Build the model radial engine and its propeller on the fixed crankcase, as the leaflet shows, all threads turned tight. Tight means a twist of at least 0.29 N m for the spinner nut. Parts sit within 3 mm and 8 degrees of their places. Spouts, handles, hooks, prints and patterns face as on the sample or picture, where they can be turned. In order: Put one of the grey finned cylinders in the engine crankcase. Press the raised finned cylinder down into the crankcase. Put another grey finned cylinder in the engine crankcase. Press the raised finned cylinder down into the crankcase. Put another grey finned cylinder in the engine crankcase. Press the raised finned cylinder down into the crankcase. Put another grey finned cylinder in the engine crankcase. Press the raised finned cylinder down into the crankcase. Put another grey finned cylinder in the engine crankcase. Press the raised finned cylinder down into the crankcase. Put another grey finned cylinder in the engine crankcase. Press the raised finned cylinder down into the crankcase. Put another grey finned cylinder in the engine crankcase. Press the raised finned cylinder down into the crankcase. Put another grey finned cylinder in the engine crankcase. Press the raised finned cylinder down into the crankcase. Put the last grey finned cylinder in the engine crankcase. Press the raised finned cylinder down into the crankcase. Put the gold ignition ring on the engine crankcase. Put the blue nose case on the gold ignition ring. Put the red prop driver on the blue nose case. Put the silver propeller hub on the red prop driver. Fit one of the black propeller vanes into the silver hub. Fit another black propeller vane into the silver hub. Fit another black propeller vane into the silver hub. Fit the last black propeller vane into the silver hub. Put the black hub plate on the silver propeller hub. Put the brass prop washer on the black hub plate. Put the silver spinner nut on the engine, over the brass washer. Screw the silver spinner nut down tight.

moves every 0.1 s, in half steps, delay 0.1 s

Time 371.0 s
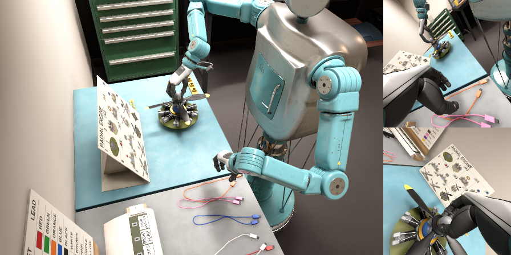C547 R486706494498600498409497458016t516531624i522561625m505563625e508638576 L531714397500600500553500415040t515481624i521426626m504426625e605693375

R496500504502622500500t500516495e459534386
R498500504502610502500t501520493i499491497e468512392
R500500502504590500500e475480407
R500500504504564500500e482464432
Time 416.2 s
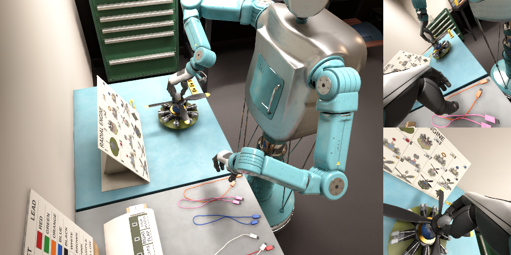C547 R485707495498600501402498520007t505536622i516561625m504555623e500638558 L530714397500600500553500415040t515481624i521426626m504426625e605693375

R498494484500568502500t512529485i503476490m501494498e485488430
R496494482500544502500e491482449
R496494482498522502500e495482467
Rt513526486i498477488m500489495e498488482
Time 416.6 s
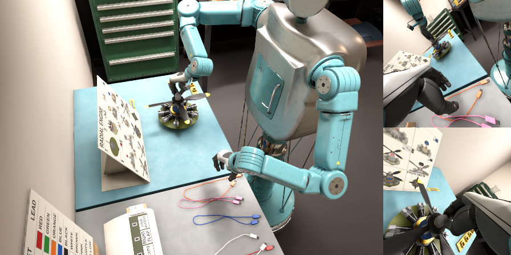C547 R486708497498600504426496567000t506547619i522556625m505555623e497639546 L530714398500600500553500415040t515481624i521426626m504426625e605693375

hold
hold
Rt510517490i499478489m500484493
Rt510516491
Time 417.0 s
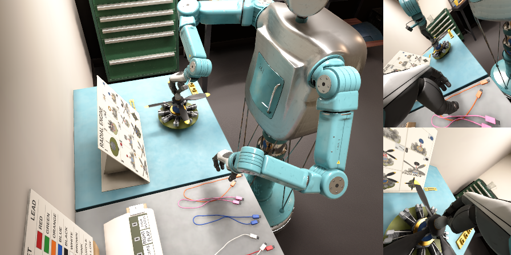C547 R485707497497600503428496570000t509555616i520555624m506560626e497637544 L530714398500600500553500415040t515481624i521426626m504426625e605693375

R500498480498498498500t509505498i500486494m499490495
Rt506485505i501502499m498500498
Rt503471507i500513501m499509499
Rt503468508i500515501m499509500
Rt507463508i500513501
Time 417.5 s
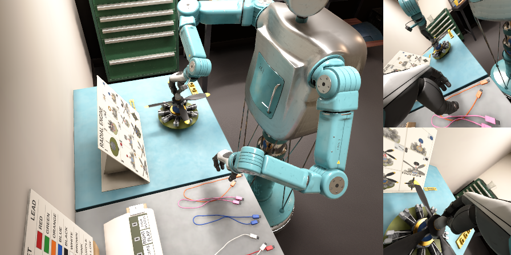C547 R485707497498600503429496570000t507553616i521558624m505562625e497637544 L530714398500600500553500415040t515481624i521426626m504426625e605693375

Rt510462508i500505500
Rt516474503m500501500
Rt505499501i500499500
Rt500510500
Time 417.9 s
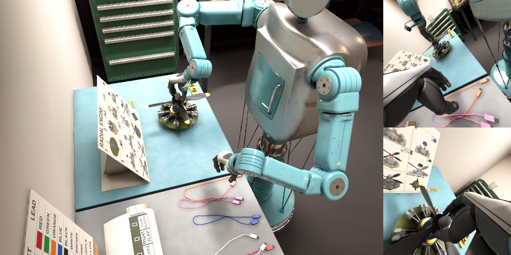C547 R485707493498600503428497569042t516513625i521570625m504569626e496637543 L530715397500600500553500415040t515481624i521426626m504426625e605693375

Rt497513499
hold
hold
hold
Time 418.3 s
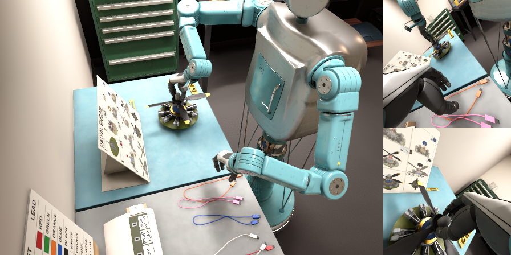C547 R485707494498600503428497569031t516523624i521569625m504569625e496637543 L530715397500600500553500415040t515481624i521426626m504426625e605693375

Rt500503500i500496500m500495500
hold
Rt500503500i500496500m500495500
Rt499504500i500496500m500495500
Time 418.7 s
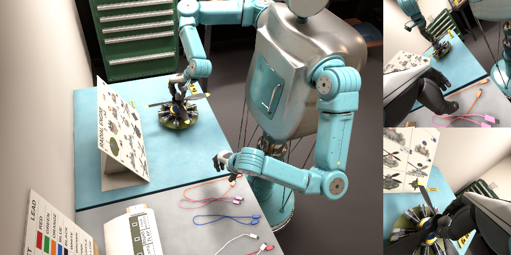C547 R485707494498600503428497569026t516526624i521567625m504566626e496637543 L530714397500600500553500415040t515481624i521426626m504426625e605693375

Ri500496500m500495500
Rt500504500i500496500m500495500
Rt500501500i500499500m500499500
Rt501514496i499491497m500495498
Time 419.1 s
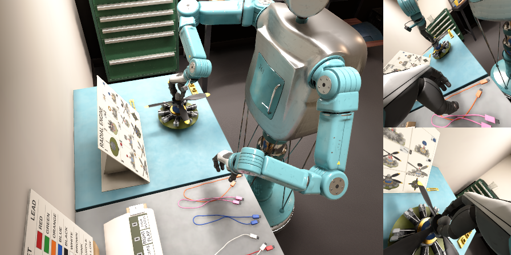C547 R485707494498600502428497569017t515529624i521563625m504560626e496637543 L530714397500600500553500415040t515481624i521426626m504426625e605693375

Rt503528489i499482493m500491495
Rt504538482i499475489m501487493
R500500500500506500500e499494494
R498500500500518500500t503530487i499479491m501489495e498486484
R498500500500528500500t503528489i501480492m500490496e496478474
R498500500500536500500t504530488i501479492e497478470
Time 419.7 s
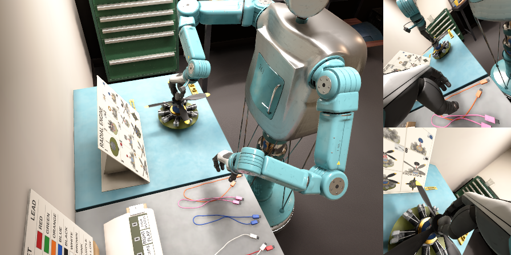C547 R485707494498600503434497575015t514531624i520562625m504560625e496636541 L530714397500600500553500415040t515481624i521426626m504426625e605693375

R498500500500540500500t505531487m501489495e499486472
R498500500500538500500t508534485i497478491m501488494e500488474
R500500500500526500500t510537483i497477490m501486494
R500500500500512500500m501486493
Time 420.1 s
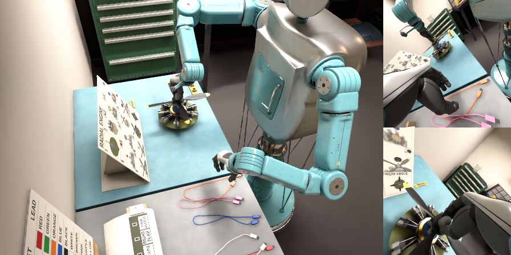C547 R485707494499600503456497590015t510531623i519561625m504560625e496632535 L530714397500600500553500415040t515481624i521426626m504426625e605693375

R500500500500504500500i501476489
hold
Rt512537482
Rt510528489i500482493m500490496
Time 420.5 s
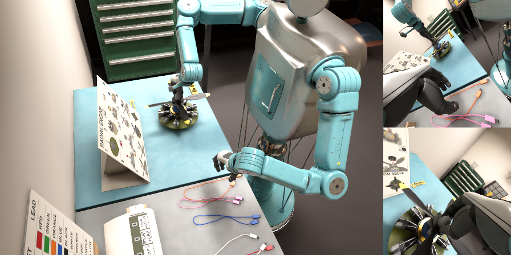C547 R485707494499600503459497591014t510531624i520561625m504560625e496632535 L530714397500600500553500415040t515481624i521426626m504426625e605693375

Rt504510497i501494498m500496498
Rt500499500i501500500m500501500
Rt500499500i500501500
Rt500499500i500502500m500502500
Rt501499500i500502500m500502500
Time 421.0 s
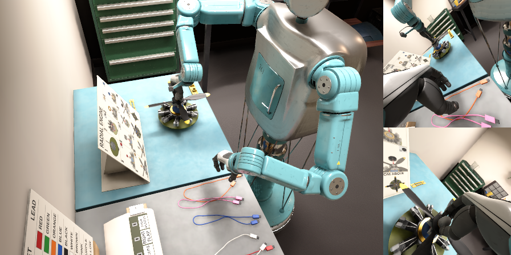C547 R485707494499600503459497591019t509528624i521563625m504562626e496632535 L530714397500600500553500415040t515481624i521426626m504426625e605693375

Rt502495500i500506500m500506500
R500500500t504494500i500507500m501509499
Rt504496501i500504500m500506500
Rt503499500
Rt502501500
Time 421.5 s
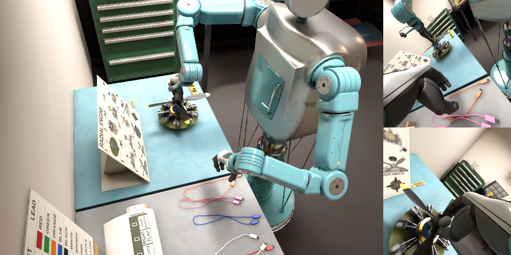C547 R485707494499600503459497591032t513523624i521570625m504570625e496632535 L530714397500600500553500415040t515481624i521426626m504426625e605693375

Rt501501500
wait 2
R500500500500494500500t501502500i500499500m500499500e500490500
R500500500500484500500t501507499i500496499m500497499
R500500500500468500500t501502500i500499500m500499500
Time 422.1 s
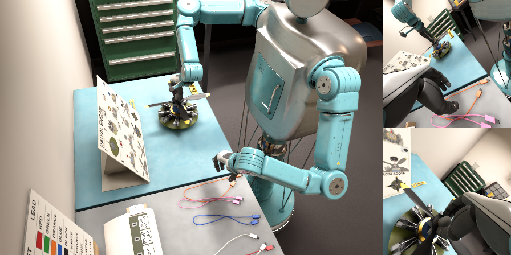C547 R485707494499600503456497590029t515525624i521569625m504569625e496632535 L530715397500600500553500415040t515481624i521426626m504426625e605693375

R500500500500452500500t500499500i500501500
R500500500500434500500t500497501
R500498500500424500500e504474541
R502500500500428500500t500499500
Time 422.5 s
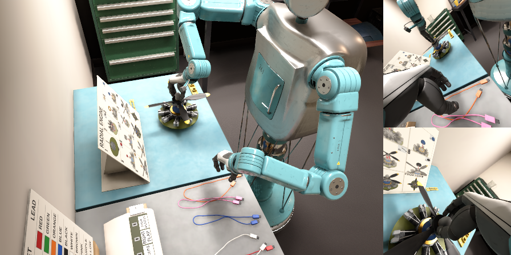C547 R485707494498600502425497566029t515525624i521569625m504569625e496629539 L530714397500600500553500415040t515481624i521426626m504426625e605693375

R502500500500442500500
R502502500498460500500
R500500500498476500500
R500500500500490500500e501492506
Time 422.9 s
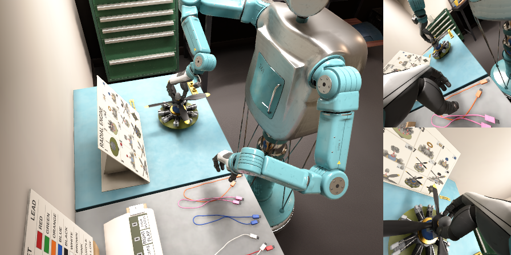C547 R485707494497600501406497533029t515525624i521569625m504569625e497625547 L530715397500600500553500415040t515481624i521426626m504426625e605693375

Re500492496
R500500500
hold
hold
Rt500505500i500496500m500495500
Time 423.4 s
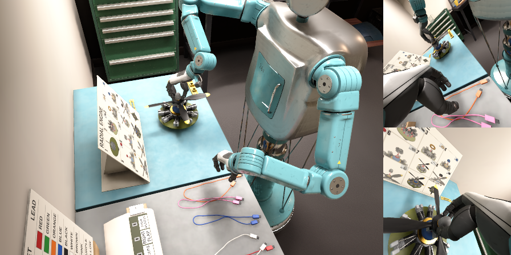C547 R485707494497600501405497530029t515525624i521569625m504569625e497624547 L530714397500600500553500415040t515481624i521426626m504426625e605693375

hold
Ri500496500m500495500
Rt500499500i500496500m500495500
Ri500496500m500495500
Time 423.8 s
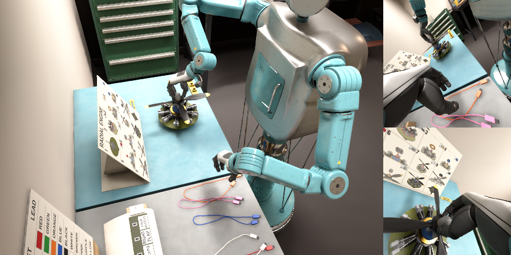C547 R485707494497600501405497530022t515527625i521565625m504563625e497624547 L531714397500600500553500415040t515481624i521426626m504426625e606693375

Ri500496500m500495500
Rt500501500i501500500m500499500
Rt501515497i500493498m500496498
Rt503528491i499485494m501492496
Rt504535485i498479491m501488494
R500500500500504500500t504534485i499479491
R500498500500510500500t505537483i499476489m501486493
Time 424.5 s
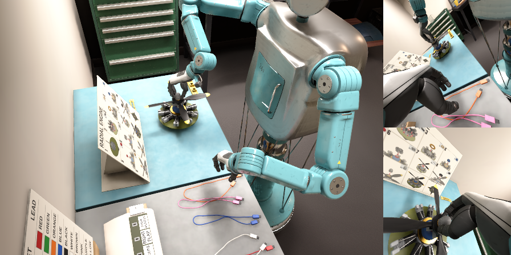C547 R485707494497600501405497530016t515530624i521561625m504560625e497624547 L530714397500600500553500415040t515481624i521426626m504426625e605693375

R498498500500524500500i499475489
R498498498500540500500t506537483m500485493
R498498498500558500500
R500498500500572500500t510537482e494520457
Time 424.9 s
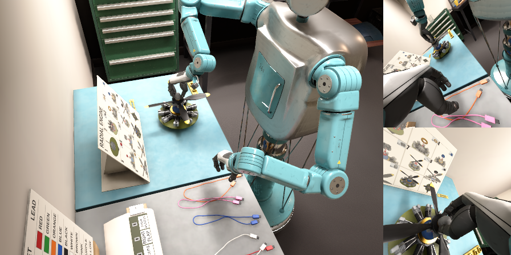C547 R485707494497600502411497546015t511530624i521560625m505560625e497626544 L530714397500600500553500415040t515481624i521426626m504426625e605693375

R502498502500576500500
R502498502500568500500t516537482
R502498502500550500500
R504498504502532500500
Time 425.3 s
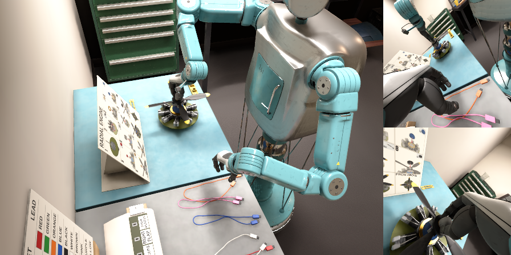C547 R484707493498600502445497583014t509531623i521558624m503561626e496631536 L530715397500600500553500415040t515481624i521426626m504426625e605694375

R506498505502518500500t515537483i499480490m502482491
hold
hold
R510498505500502498500t518538482i501481491
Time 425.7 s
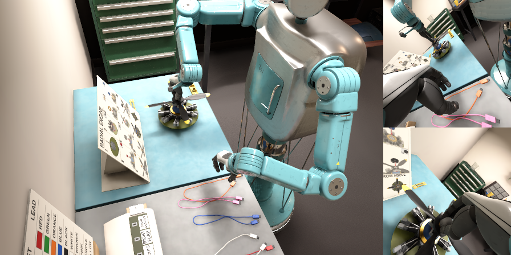C547 R484707493498600503458496591014t508530623i519557624m502562626e496632534 L530715397500600500553500415040t515481624i521426626m504426625e605693375

hold
Rt513529490i499486494m502486494
Rt501509498i494495498m501496499
Rt495498500i493501500m499502501
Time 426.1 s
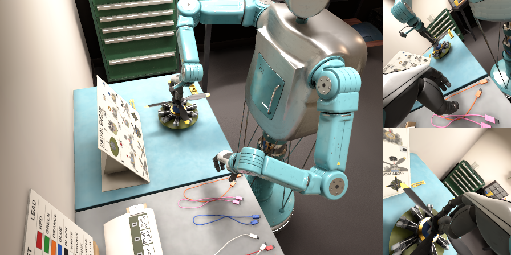C547 R485707494499600503459497591012t513532624i527557624m503560626e496633535 L531714397500600500553500415040t515481624i521426626m504426625e605693375

Rt496498499i496501499m499502500
Rt499498499i498501499m500502499
Rt500498499i499500499m500503499
Rt501495500i499504500m500507500
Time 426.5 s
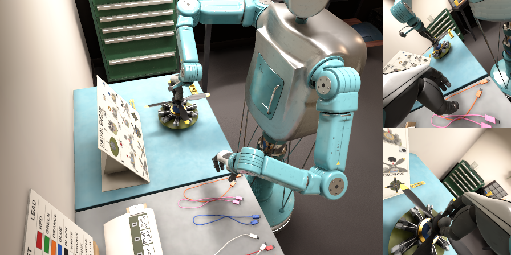C547 R485707494499600503459497591019t508528624i521562625m502563626e496632535 L530714397500600500553500415040t515481624i521426626m504426625e605693375

Rt504495501i499508501m501507500
Rt505497501i500510501m502504500
Rt505500501i501505501
Ri501500500
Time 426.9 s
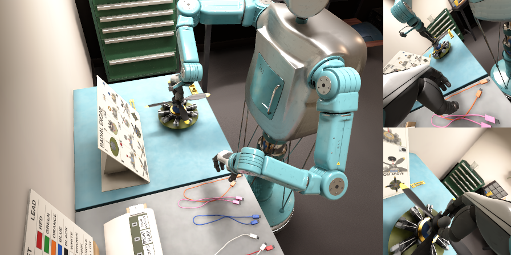C547 R485707494499600503459497591031t511523624i520569625m503570626e496632535 L530714397500600500553500415040t515481624i521426626m504426625e605693375

Rt502501500
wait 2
Rt500495500i500505500m500505499
Rt500489500i500511500m500511499
Rt500484500i500516500m500515500
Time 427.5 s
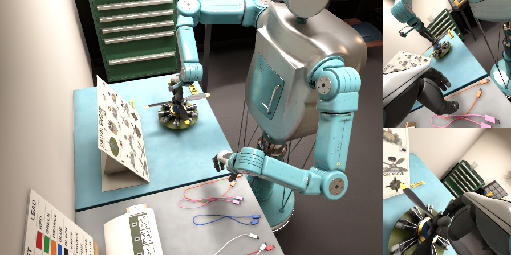C547 R485707494499600503459497591032t515523624i521570625m504571626e496632535 L530714397500600500553500415040t515481624i521426626m504426625e605693375

Rt500484500i500515500m500515500
hold
hold
hold
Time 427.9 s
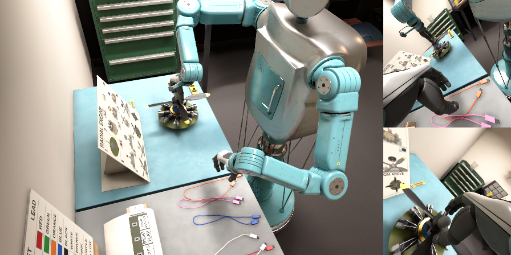C547 R485707494499600503459497591067t515506624i521588626m504588625e496632535 L530714397500600500553500415040t515481624i521426626m504426625e605693375

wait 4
R500498500
R500488500e500480496
R500472500e502456498
R500456500e504450500
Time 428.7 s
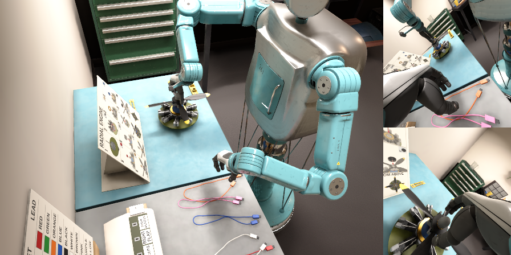C547 R485706494499600503459497591070t515504624i521589625m504589625e496631535 L530715397500600500553500415040t515481624i521426626m504426625e605694375

R500448500e504454502
R500444502e508448503 Le500502498
R498442500e510440501 Le502498498
R498440498e514436497
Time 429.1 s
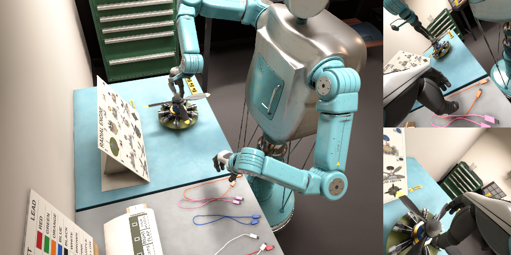C547 R485696494499600503459497591070t515504624i521589625m504589625e497621535 L530715397500600500553500415040t515481624i521426626m504426625e605694375

R502444500e516440498
R500446500e518442498
R498454500e516454500
R500470500e510474501
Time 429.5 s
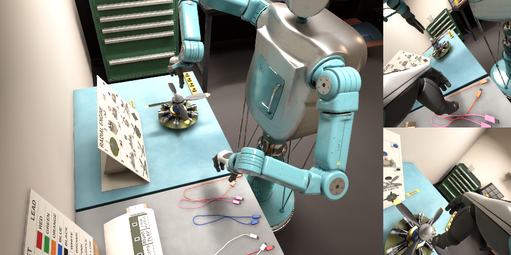C547 R485683494499600503459497591070t515504624i521589625m504589625e500607534 L530715397500600500553500415040t515481624i521426626m504426625e605693375

R500486500e504490500
hold
hold
hold
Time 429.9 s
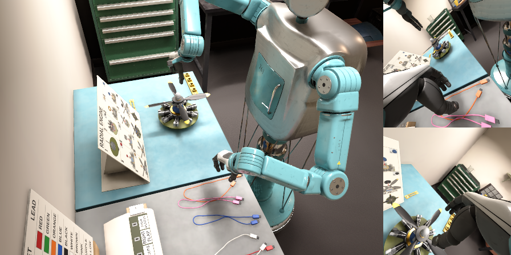C547 R485679494499600503459497591070t515504624i521589625m504589625e502604535 L530714397500600500553500415040t515481624i521426626m504426625e605693375

hold
hold
hold
hold
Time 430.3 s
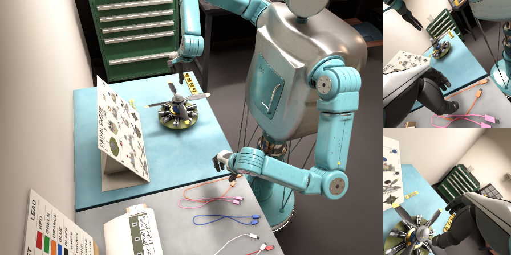C547 R485679494499600503459497591070t515504624i521589625m504589625e502604534 L530714397500600500553500415040t515481624i521426626m504426625e605693375

hold
hold
hold
hold
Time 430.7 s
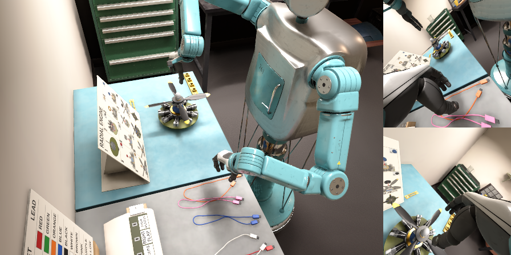C547 R485679494499600503459497591070t515504624i521589625m504589625e502604534 L530714397500600500553500415040t515481624i521426626m504426625e605693375

done
